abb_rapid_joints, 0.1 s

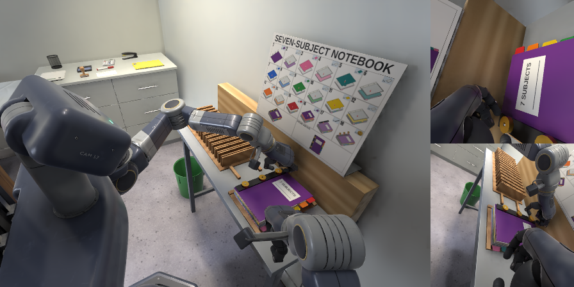R joints 53 84 -43 113 104 -98 0, 368 -148 115, 0 0 -100, 46 89 0, 19, tips 17 24 106, 17 70 108, 6 44 74, -10 41 66, -21 39 60. L joints 29 100 -82 85 72 -67 12, 597 73 52, 23 25 -94, -74 67 0, 18, tips 17 -24 106, 17 -70 108, 6 -44 74, -10 -40 66, -21 -39 59. Torso joints 340. Base. Camera 133 -320 594, 37 71 -60, 88 -47 -1
T_ROB_R: MoveAbsJ [53.0,83.9,-43.1,112.9,104.3,-98.3,0.5], vmax, fine, tool0;
T_ROB_R: g_MoveTo 18.6;
T_ROB_R: Set_thumb [17.2,23.6,106.5];
T_ROB_R: Set_index [17.3,70.4,107.7];
T_ROB_R: Set_middle [6.3,43.8,73.9];
T_ROB_R: Set_ring [-9.8,40.6,65.9];
T_ROB_R: Set_little [-21.2,38.7,59.7];
T_ROB_L: MoveAbsJ [28.8,100.2,-81.9,84.9,72.5,-67.1,12.0], vmax, fine, tool0;
T_ROB_L: g_MoveTo 18.4;
T_ROB_L: Set_thumb [17.2,-23.6,106.2];
T_ROB_L: Set_index [16.9,-70.2,107.5];
T_ROB_L: Set_middle [6.5,-43.8,74.2];
T_ROB_L: Set_ring [-9.7,-40.2,65.9];
T_ROB_L: Set_little [-20.9,-39.2,59.1];
Set_torso [339.9];
Set_base [0.0,0.0,0.0];

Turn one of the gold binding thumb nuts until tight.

T_ROB_R: g_MoveTo 18.4;
T_ROB_R: Set_thumb [17.2,23.7,106.4];
T_ROB_R: Set_index [17.2,70.5,107.6];
T_ROB_R: Set_middle [6.3,43.8,74.0];
T_ROB_R: Set_little [-20.9,38.6,59.7];
T_ROB_L: MoveAbsJ [28.3,99.9,-82.9,85.2,70.7,-67.5,15.0], vmax, fine, tool0;
T_ROB_L: g_MoveTo 18.0;
T_ROB_L: Set_thumb [17.8,-23.4,106.2];
T_ROB_L: Set_index [16.8,-70.3,107.5];
T_ROB_L: Set_middle [6.5,-43.8,74.3];
T_ROB_L: Set_little [-20.7,-39.2,59.1];
